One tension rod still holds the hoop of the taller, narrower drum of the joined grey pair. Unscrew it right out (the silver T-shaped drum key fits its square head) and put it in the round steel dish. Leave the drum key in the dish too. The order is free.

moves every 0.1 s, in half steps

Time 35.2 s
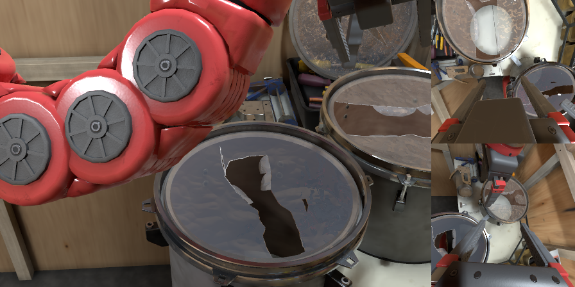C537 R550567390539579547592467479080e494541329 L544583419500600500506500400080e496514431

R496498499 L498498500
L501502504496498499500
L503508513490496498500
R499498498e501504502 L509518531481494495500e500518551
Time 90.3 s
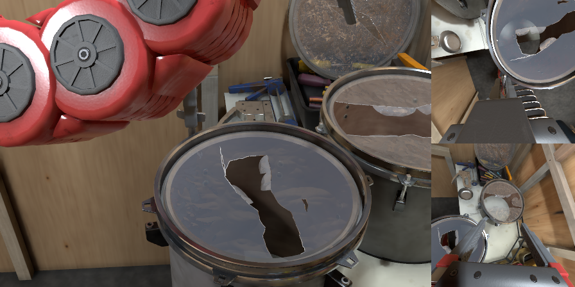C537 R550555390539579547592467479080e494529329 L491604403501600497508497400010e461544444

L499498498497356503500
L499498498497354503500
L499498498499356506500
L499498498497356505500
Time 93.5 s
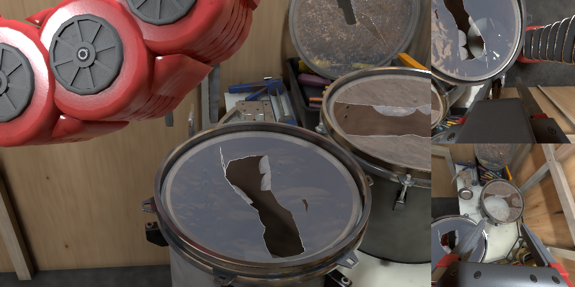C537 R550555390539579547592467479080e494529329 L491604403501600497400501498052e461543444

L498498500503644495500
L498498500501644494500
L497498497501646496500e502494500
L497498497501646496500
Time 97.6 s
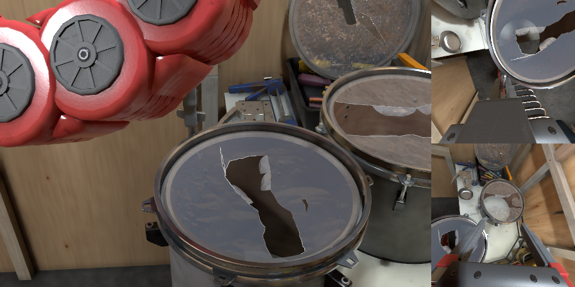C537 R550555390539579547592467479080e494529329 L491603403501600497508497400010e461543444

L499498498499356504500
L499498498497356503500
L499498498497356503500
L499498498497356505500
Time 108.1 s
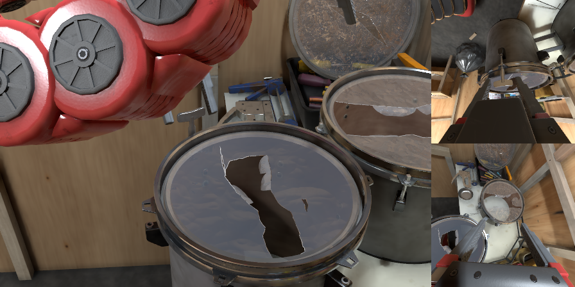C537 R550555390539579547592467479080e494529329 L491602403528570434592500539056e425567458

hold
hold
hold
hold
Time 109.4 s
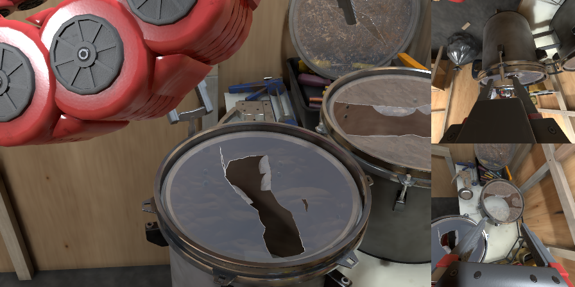C537 R550555390539579547592467479080e494529329 L491601403535564432589500546043e419569456

L496480499e504488509
L499470498e507484512
L499458498
L500446498
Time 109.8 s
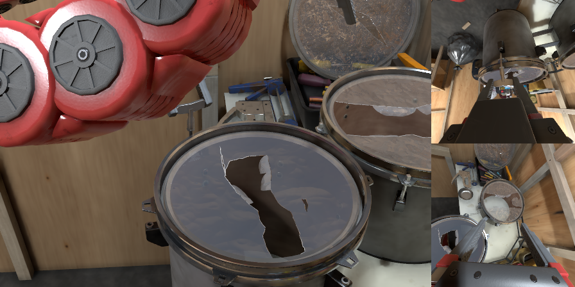C537 R550555390539579547592467479080e494529329 L491597403535565432589500545043e420566458

L500440500
L498442500
L496452499
L497468497
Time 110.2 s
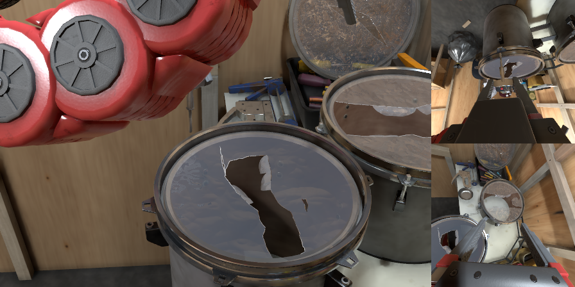C537 R550555390539579547592467479080e494529329 L491588403535565432589500546043e422563461

L499482498
hold
hold
hold
hold
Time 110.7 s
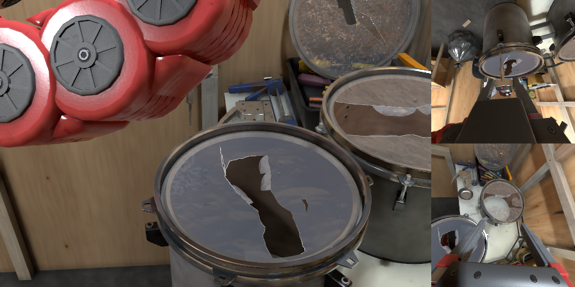C537 R550555390539579547592467479080e494529329 L491586403535564432589500545043e423562461

hold
L498504510506502499500
L501512523513506499500
L503524540525510498500
L508536555536514496500
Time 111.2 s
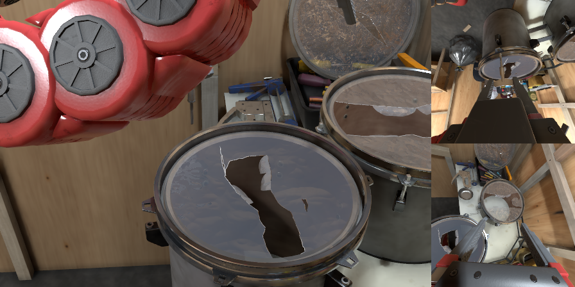C537 R550555390539579547592467479080e494529329 L491588405534567434590498544043e424561462

L513550567541518493500
L520560573544520490500e520476511
L526568572542522489500e521484505
L529572570544522490500e528496496
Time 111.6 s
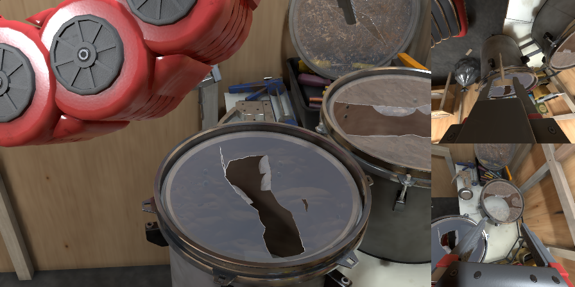C537 R550555390539579547592467479080e494529329 L494598418530580448594484530043e428557464

L532574565542524489500e529512488
L531574559544524490500e533516483
L532574557541526491500e538526478
L532574555541526491500e534522477
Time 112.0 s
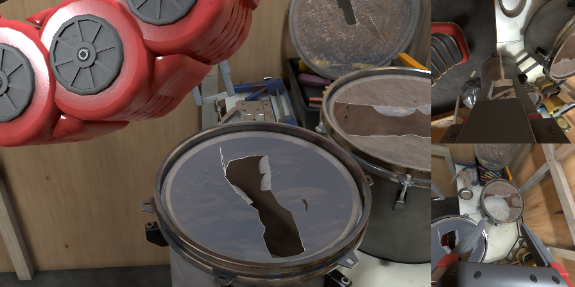C537 R550555390539579547592467479080e494529329 L500611428528589464596474511043e433560462

L531574552541526493500e535522475
L531572551543528494500e533524473
L530570548543528494500
L530566548543528494500
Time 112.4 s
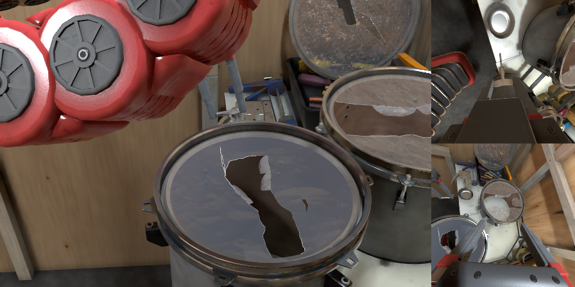C537 R550555390539579547592467479080e494529329 L506624437527594480595470489043e438564458

L528564548540528495500e527524472
L528562548540528495500e528528470
L524560545540528497500
L523560542540528497500
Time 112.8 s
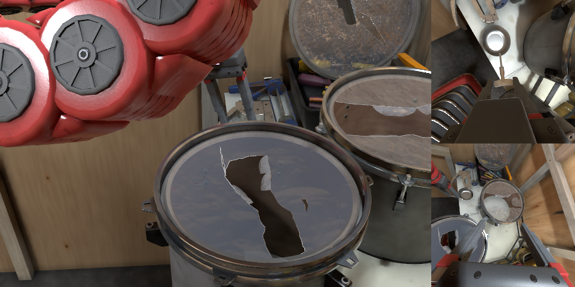C537 R550555390539579547592467479080e494529329 L511635445527596496591473467043e443568454

L523556542540528497500
L523552542540530497500
L522550544541530499500
L523548540541530499500
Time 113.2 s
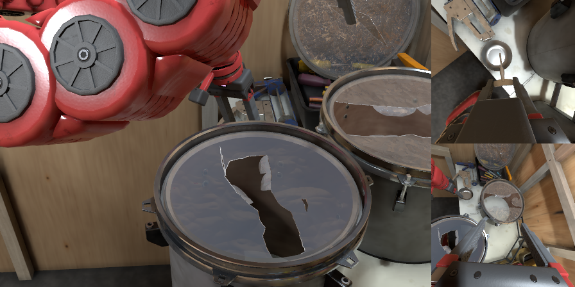C537 R550555390539579547592467479080e494529329 L515645452528595512583482447043e446571449

L519546540541530499500
L520542538539530499500
L513534534533524500500
L511524523525520500500
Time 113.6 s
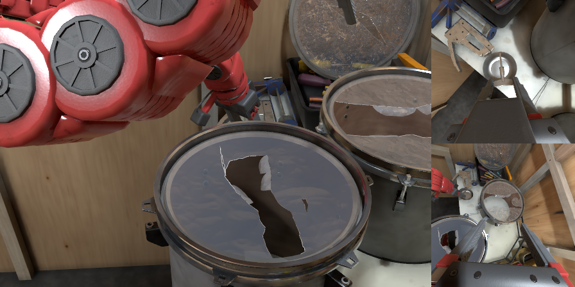C537 R550555390539579547592467479080e494529329 L518652458531591526574494433043e450575445

L503514513516512500500
L501506504508506500500
hold
hold
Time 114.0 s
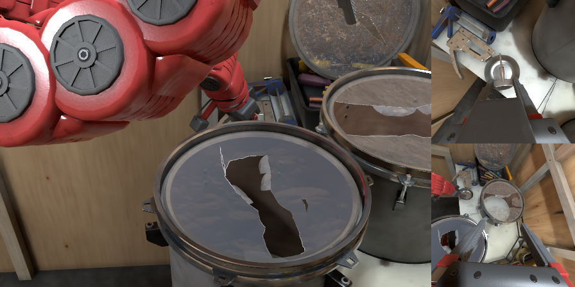C537 R550555390539579547592467479080e494529329 L519655460533589532569501428043e450577443

hold
hold
L498518500
L496538501500502498500
L494548501
